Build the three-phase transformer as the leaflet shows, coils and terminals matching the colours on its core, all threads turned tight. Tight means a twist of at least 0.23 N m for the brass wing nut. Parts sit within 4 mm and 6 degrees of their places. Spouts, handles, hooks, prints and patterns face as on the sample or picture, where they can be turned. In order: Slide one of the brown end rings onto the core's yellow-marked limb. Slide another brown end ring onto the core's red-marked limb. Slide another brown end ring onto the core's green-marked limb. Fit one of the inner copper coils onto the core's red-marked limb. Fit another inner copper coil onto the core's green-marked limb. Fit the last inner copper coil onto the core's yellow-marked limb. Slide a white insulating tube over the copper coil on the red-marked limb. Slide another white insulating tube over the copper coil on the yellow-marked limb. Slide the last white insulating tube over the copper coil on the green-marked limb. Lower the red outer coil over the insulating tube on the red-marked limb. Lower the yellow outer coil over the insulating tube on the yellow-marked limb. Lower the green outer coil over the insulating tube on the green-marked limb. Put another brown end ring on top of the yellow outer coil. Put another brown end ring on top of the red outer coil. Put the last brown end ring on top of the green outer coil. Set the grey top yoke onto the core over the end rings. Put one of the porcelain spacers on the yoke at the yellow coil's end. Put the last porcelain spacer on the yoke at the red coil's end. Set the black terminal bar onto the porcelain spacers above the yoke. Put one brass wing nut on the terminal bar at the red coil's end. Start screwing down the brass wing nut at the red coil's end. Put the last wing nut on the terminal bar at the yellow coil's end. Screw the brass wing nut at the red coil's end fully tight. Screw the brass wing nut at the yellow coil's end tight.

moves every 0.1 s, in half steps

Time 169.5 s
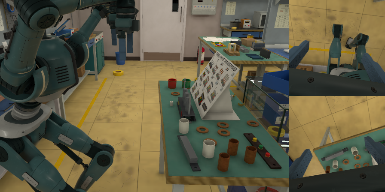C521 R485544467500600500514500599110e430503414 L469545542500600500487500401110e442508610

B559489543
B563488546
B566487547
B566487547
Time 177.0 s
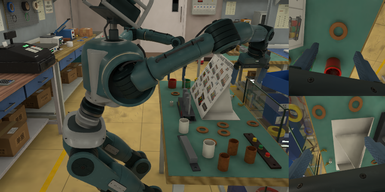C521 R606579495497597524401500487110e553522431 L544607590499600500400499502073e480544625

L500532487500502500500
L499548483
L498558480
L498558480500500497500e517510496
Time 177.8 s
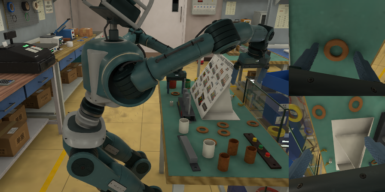C521 R606579495497597524401500487110e553522431 L544626584500600500400500503073e485549624

hold
hold
L500500500500500500473
hold
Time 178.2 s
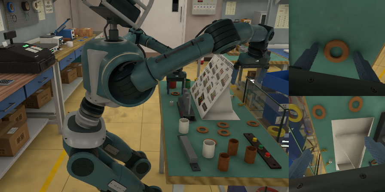C521 R606579495497597524401500487110e553522431 L544626584500600500400500503069e486549624

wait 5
L500500500500500500496
hold
hold
hold
hold
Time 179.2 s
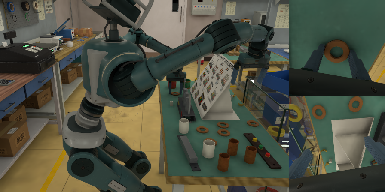C521 R606579495497597524401500487110e553522431 L544626584500600500400500503050e486549624

R498506499500498500500 L500490500
R494512498498494499464 L501476498
R488522492498486499500 L501456498
R483532489498480499500 L501440498
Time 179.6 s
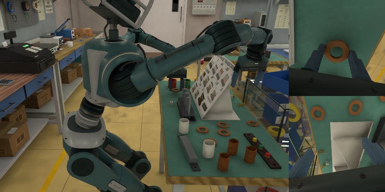C521 R604583494495597523402500480095e553523430 L544619584501600500400501503050e485548624

R476544485497474500500 L506426490
R473550482496468499500 L511420478e509462489
R470556480496464499500 L517422465
R470558480496462499500 L520430452
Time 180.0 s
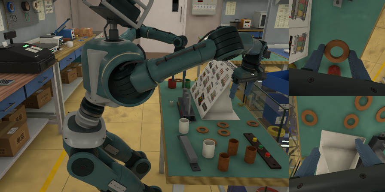C521 R598594490491598518410500456074e554526425 L547602578501600500400501503050e486541622

R472558481497464497500 L528442437
R472554481498466499500 L533450428
R477546483498472499500 L536456421e562464453
R482538487498476499500 L539462415e562464445
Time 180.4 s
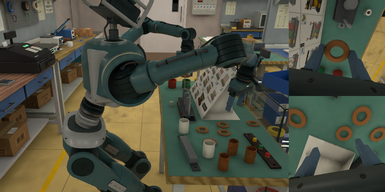C521 R593605486488598514423500436074e555531421 L555591562500600501400500503050e498533614

R487526491498484499500 L537468416497500500500e559470443
R491514495498492499500 L535476422e552478445
R496506499 L529480432
L523486446
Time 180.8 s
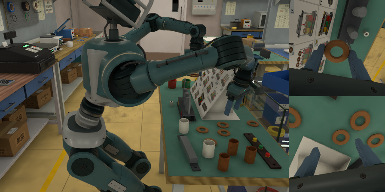C521 R591608485488598513427500431074e556532421 L562586546500600500400500503050e510528601

L516494466
L510498479
hold
hold
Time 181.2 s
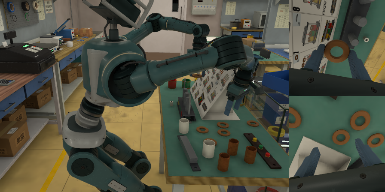C521 R591608485488598513427500432074e556532421 L564585542500600500400500503050e514527597

L500500500
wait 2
R497506500 L494502500
R493516502 L484506500
R488530505e507522495 L469508500
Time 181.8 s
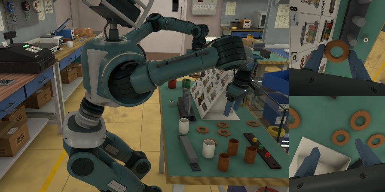C521 R591610485488598513427500432074e556532421 L562586542500600500400500503050e513527598

R482542508e508528497 L456514499
R479550509 L453524499
R479552509 L457534498502502501500e488502514
R484546507 L470546498e498506509
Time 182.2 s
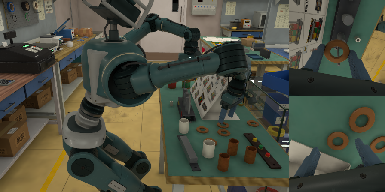C521 R587620487488599513427500432074e558538421 L553591542500600500400500503050e510528602

R490536505 L483552499e505516507
R496522505 L493546499e507518504
R499512502500500500472 L498534499e506514502
R500504500 L500530500e506514502
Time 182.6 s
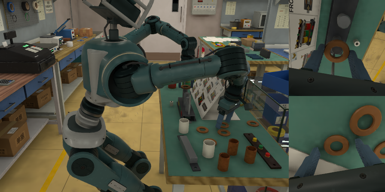C521 R585626488488599513427500432074e559540422 L550601542500600501400500504050e511531602

R500502500 L500534500e507514501
L500544500e510520501
L500552500e511520499
L500552500
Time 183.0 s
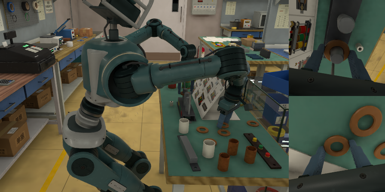C521 R585626488488599513427500432051e559540422 L550611542500600501400500504050e514535602

L500546500
R500500500500500500495 L500534500
L500520500
L500508500
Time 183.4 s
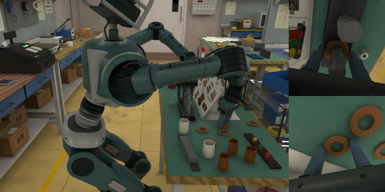C521 R585626488488599513427500432051e559540422 L550618542500600501400500504050e516539602

L500502500
hold
hold
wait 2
R500488500 L500500500500500500518
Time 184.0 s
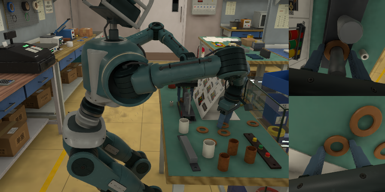C521 R585626488488599513427500432051e559540422 L550619542500600501400500504050e516539602

R500472500 L500498500
R498448499500498500500 L500488500
R497428497500496500500 L500474500
R490416494500488500500 L500450500
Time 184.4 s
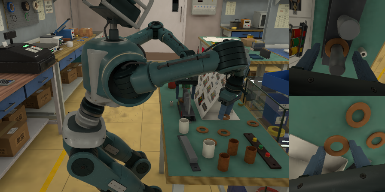C521 R585613488488598513429500430051e557535420 L550615542500600501400500504068e515538602

R482416490499480502500 L500428500e482464503
R472424484499468502500 L502410501e477456502
R463432479500458500500 L503402505e475458502
R452444473500450500500 L511408515e475466505
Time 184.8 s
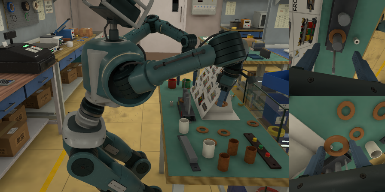C521 R578597484485599509450500413051e552528415 L551595543500600501400500504068e510530603

R447452470499444502500 L519420527500500500506e478476507
R444458476499440502500 L529438543e481488510
R446464483500438500500 L538456557e484498513
R449472496500438500500 L547472569e488506514
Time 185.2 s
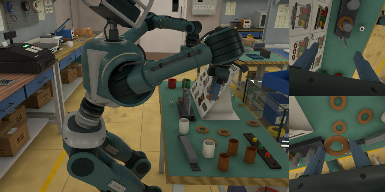C521 R566588479483599501494500400051e548525409 L558582553500600500400500504074e506527605

R451476511500438503500 L551482575e492510512
R454484529499438502500 L548492570e498512509
R458492543500438500500 L538498557e500510506
R459496554502438501500 L527500539
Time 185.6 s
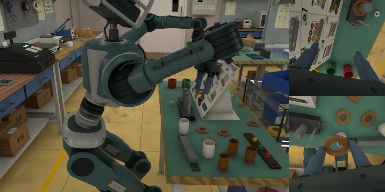C521 R556585486484598492541499409051e550523416 L567580567500600500400500504074e505529607

R461500561502438501500 L516498524
R462500563500438500500
R462500563500438500500 L500500503
R463500565503438500500
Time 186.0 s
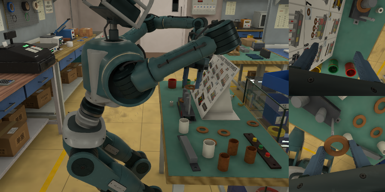C521 R547585500489598486579500438051e553523431 L568580569500600500400500504074e505529607

R463500565502438501500e503496576
R464500564500440500500
R464500561501442498500
R469500552503450500500
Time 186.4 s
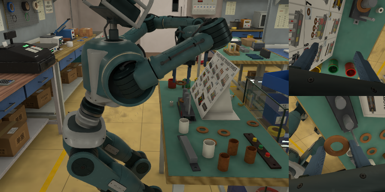C521 R539585514497598483598500479051e554522448 L568580569500600500400500504074e505529607

R476500540502462501500
R487500528500474500500
R490500518500484500500
hold
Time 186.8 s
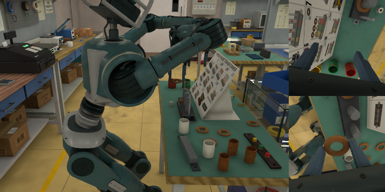C521 R536585519499598482600500497051e553523456 L568580569500600500400500504074e505529607

R499500502500498500500
hold
hold
R507502495
R513504490
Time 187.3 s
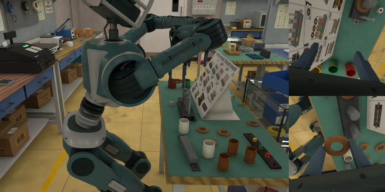C521 R537585519499598482600500497051e553524456 L568580569500600500400500504074e505529607

R523508485
R534510479
R543516474
R546522474
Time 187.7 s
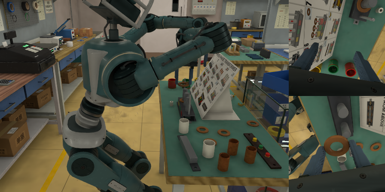C521 R545588514499598482600500497051e555526451 L568580569500600500400500504074e505529607

R538532477
R527540484
R515546492
R505546497
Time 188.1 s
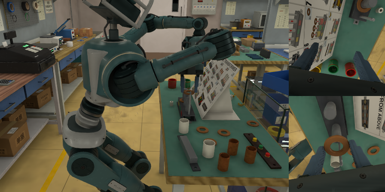C521 R550597511499598482600500497051e558531447 L568580569500600500400500504074e505529607

R501536498
R500528500
R500530500
R499536502
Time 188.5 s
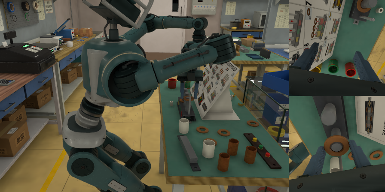C521 R550605511499598482600500497051e559534448 L568580569500600500400500504074e505529607

R497544500e503514508
R500548500
R498548499
R498544499
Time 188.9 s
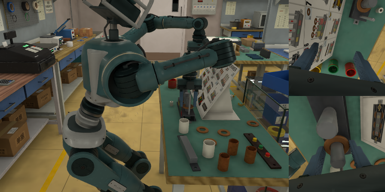C521 R550615511500598482600500497051e560539449 L568580569500600500400500504074e505529607

R498530499
R498518499
hold
R498502499
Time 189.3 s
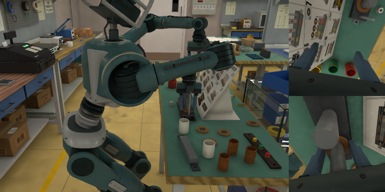C521 R550619511500598482600500497051e560541450 L568580569500600500400500504074e505529607

hold
hold
R498500499500500500517
hold
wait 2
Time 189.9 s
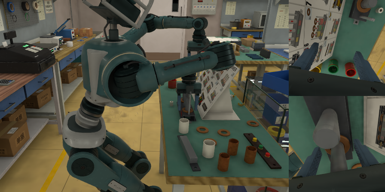C521 R550619511500598482600500497068e560541450 L568580569500600500400500504074e505529607

R502492501
R502480501
R500460500
R500436500
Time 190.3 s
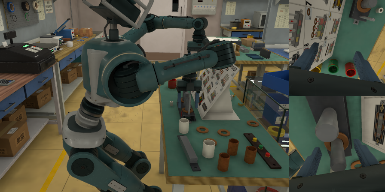C521 R550614511500598482600500497068e560539449 L568580569500600500400500504074e505529607

R501416498 L501502496
R501402496 L500504487500502500500
R503408487 L498508469500508500500
R505424473 L496514449500514500500
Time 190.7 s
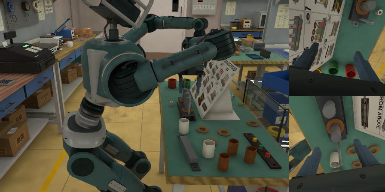C521 R550594509500598483600500497068e557530445 L568581566500600500400500506074e506529606

R506446456502502501488 L496522428500518500500e528498474
R508468438503502500500e490482428 L494526411500522500500e534496463
R511490420504500501500e490494410 L494530400499526502500e542500454
R514508407506500500500 L493532394497526500500e546504450
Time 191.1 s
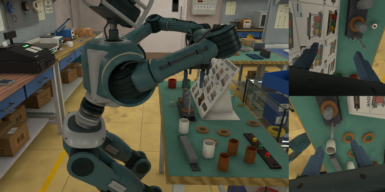C521 R552586496499599485600500496056e555526430 L567586547500600500403500523074e514529598

R513520398506500500500 L492532393498526499500e545506444
R513522393504500501500 L492532393500528500500e547510435
R514522394504500501500 L493532394500528500500e544512433
R513524395506500500500 L493532394498526499500e541512427
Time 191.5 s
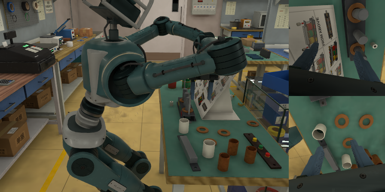C521 R555591473499599490600500496056e549533404 L566594524500600501410500543074e524531584

R512524394 L492532393498526499500e538514422
R513524393503500500500 L491532390499528502500e535518416
R514522394506500500500 L493532394499526502500e532524414
R514522394506500500500 L492530398498526499500e524522413
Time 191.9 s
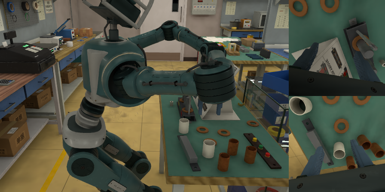C521 R558596450499600494600500496056e535543382 L565601500499600501420499560074e532535566

R514524394504500501500 L491528408498524499500
R513524398504500501500 L494524424498520499500
R513520408503500500500 L496516444498514499500
R511516423501500498500 L497510463500508500500
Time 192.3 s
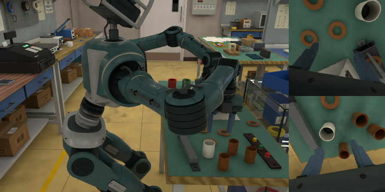C521 R561601428499600499600501497056e517554369 L564606483500600500430500572074e535540551

R510512442501500498500 L500506482500504500500
R506508463 L501502493
R503504481500500500500
hold
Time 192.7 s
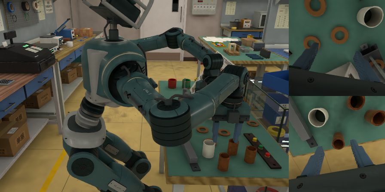C521 R562603419499600500600501497056e510558366 L564607481500600501431500573074e535541548

hold
R500498500
hold
L499504502
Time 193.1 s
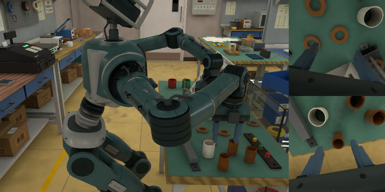C521 R562603418499600500600501497056e510558366 L564607481500600500431500573074e535541548

L497510500
L494524498
L491540495e502512494
L490552497
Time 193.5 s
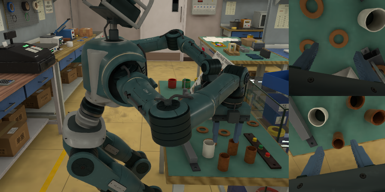C521 R562603418499600500600501497056e510558366 L562613480500600500431500573074e536543548

L487560497
L490558497
L494544498
L497530500
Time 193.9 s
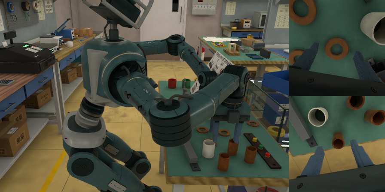C521 R562603419499600500600501497056e510558366 L561625480500600501431500573074e537549547

L498518499
L500508500
L500502500
L500500500500500500472
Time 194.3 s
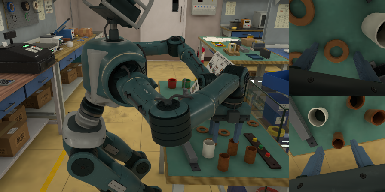C521 R562603419499600500600501497056e510558366 L561626480500600501431500573074e537550547

L500500500
hold
hold
hold
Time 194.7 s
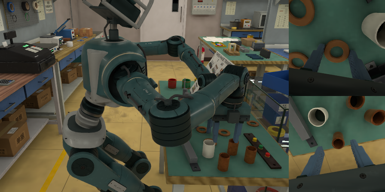C521 R562603419499600500600501497056e510558366 L561626480500600501431500573051e537550547

hold
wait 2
L500490500
L500476500e497480500
L502454501
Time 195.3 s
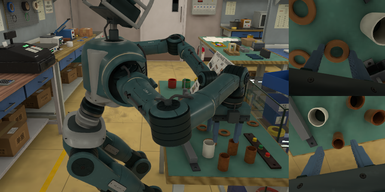C521 R562603419499600500600501497056e510558366 L561623480500600501431500573051e537548547

L502436504
L502424513500494500500
L502422523500488500500e491456526
L501430535500484500500e489454535
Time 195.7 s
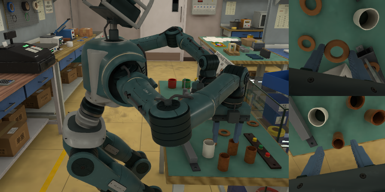C521 R562603419499600500600501497056e510558366 L561606484501600500427500568051e535540551

L505440546502480501500e488462542
L506454558502472501500e487472552
L505464568500468500500e485472558
L506470573500466500500e481474563
